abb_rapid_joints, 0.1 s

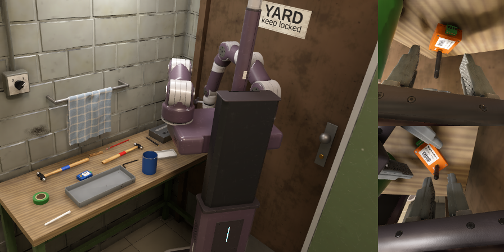R joints -12 57 19 88 0 16 149, 458 -102 103, 0 0 -100, 69 -73 0, 22. L joints -13 74 30 50 62 46 -142, 464 -53 57, -15 -62 -77, 97 -23 -1, 62. Torso joints 862. Base. Camera -1143 556 1011, 84 -29 -47, -27 -96 11
T_ROB_R: MoveAbsJ [-12.3,57.0,18.7,88.0,0.3,16.2,148.8], vmax, fine, tool0;
T_ROB_R: g_MoveTo 21.9;
T_ROB_L: MoveAbsJ [-13.4,73.7,30.4,50.0,62.0,46.3,-142.3], vmax, fine, tool0;
T_ROB_L: g_MoveTo 62.0;
Set_torso [862.2];
Set_base [0.0,0.0,0.0];

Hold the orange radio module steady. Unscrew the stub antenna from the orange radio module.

T_ROB_R: MoveAbsJ [-12.5,57.5,18.7,87.7,0.3,16.0,149.0], vmax, fine, tool0;
T_ROB_L: MoveAbsJ [-13.4,74.4,30.0,49.4,61.9,46.3,-142.1], vmax, fine, tool0;
Set_base [0.1,-0.1,0.0];
